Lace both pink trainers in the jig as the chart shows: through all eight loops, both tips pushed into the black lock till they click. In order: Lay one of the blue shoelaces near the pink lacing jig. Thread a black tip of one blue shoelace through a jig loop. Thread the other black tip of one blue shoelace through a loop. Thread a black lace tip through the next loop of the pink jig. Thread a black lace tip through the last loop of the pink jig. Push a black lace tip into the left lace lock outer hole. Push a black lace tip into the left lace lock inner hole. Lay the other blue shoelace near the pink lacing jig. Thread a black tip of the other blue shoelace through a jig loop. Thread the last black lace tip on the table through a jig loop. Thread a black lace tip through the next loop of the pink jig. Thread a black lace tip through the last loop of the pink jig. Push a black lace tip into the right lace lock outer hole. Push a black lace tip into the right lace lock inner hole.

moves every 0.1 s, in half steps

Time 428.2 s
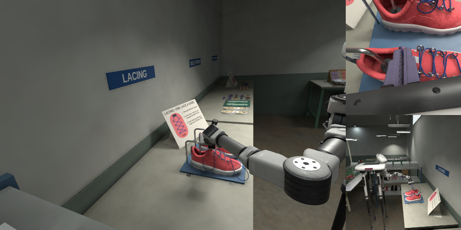C519 R543619465511562578599500486004e577579338

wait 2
R500508500
R500512500
R500516500
R500518500
hold
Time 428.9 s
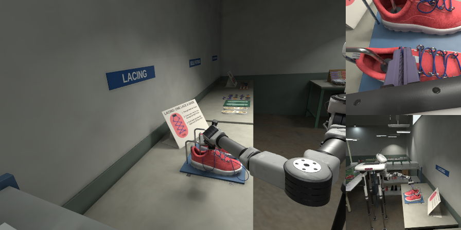C519 R543620465511561578599500486004e577580338

hold
R502508500
hold
hold
R500506500
R500504500498500498510
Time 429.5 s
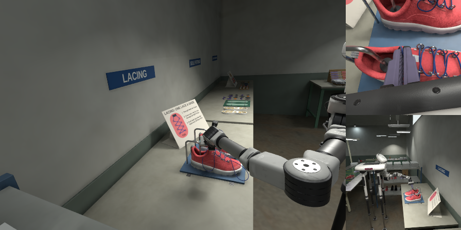C519 R543621465511562578599500486004e577580338

R500504500498500498508
hold
hold
R500500500
R499494492
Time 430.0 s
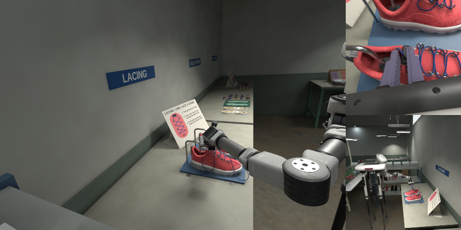C519 R543621465511562578599499486012e577580338

R497488482
R496474472
R495460468500502502500e513492482
R500452470495512505500
R502454475487524510500
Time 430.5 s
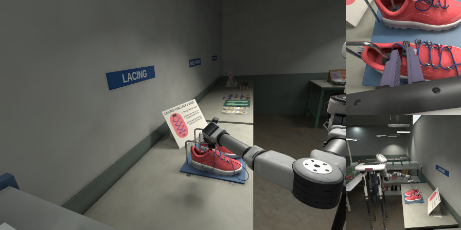C519 R543614458513563576598501483012e579577334

R508466487475544520500
R516482498462564528500
R521488505456576533500
R523490507454580533500
R521490507456580533500
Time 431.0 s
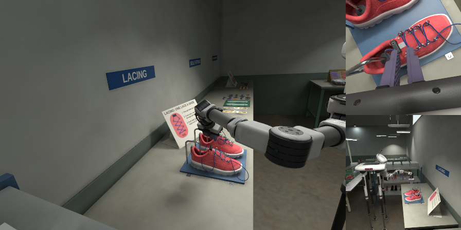C519 R547608457527588540572508431012e569560352

R519490507460580532500
R518494512476584528500
R518498515489592520500e483494563
R519502517496598515500e485510551
R517502520500602512500
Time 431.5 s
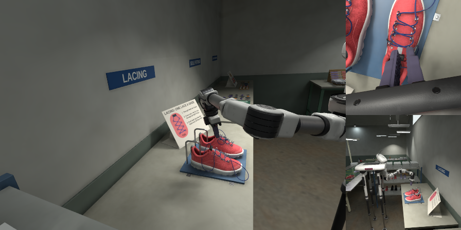C519 R552607460520598502499502400012e563553372

R517504520497600508500
R515508522495598507500
R514518526486594504500
R513526530476592502500e499480591
R511528535470592502500e507470600
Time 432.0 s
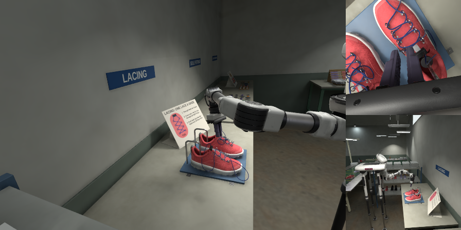C519 R556610467508598480422493437012e561552388

R509530535468592503500
R509534531466590503500e513488591
R504538528465588507500e521478588
R501546518462584516500e522482578
R497554508463578522500
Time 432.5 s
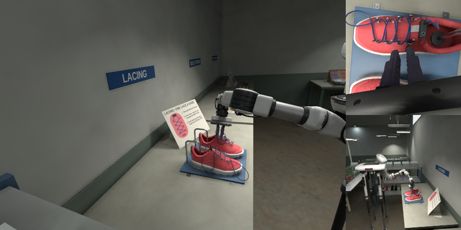C519 R557620474474586456404480517012e565547412

R492554501467566521500
R490548498474552518500
R487536494486530512500
R486526490
R491514491
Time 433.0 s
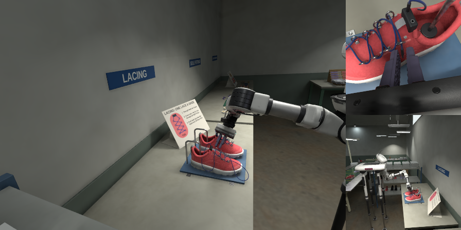C519 R554631473446572456421475556012e567549420

hold
hold
hold
R500502500509498480500
R498506500519496463500
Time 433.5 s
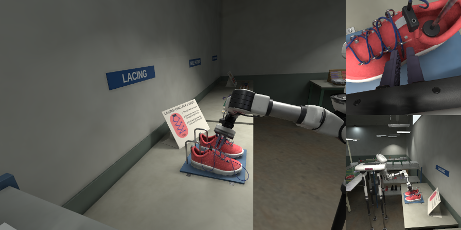C519 R554632473453578458418480554012e566550418

R495510497525496450500
R498512498525496450500
R497512496517498465500
R497512496508498485488
R500510498
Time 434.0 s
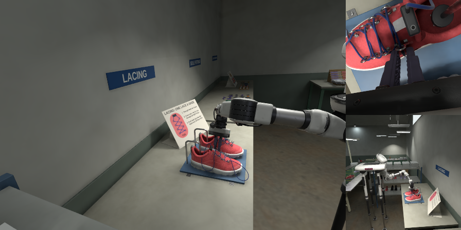C519 R553635472479593470414497550012e562554403

R500504498500500500500
hold
hold
hold
R503496506
R506490513
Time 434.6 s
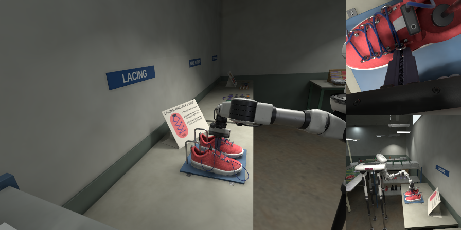C519 R554635473479593470414497550003e562554403

R515482522506498499500
R524474527514496498500
R535464529524492498500
R543460530532490495500
R551456531533490493500
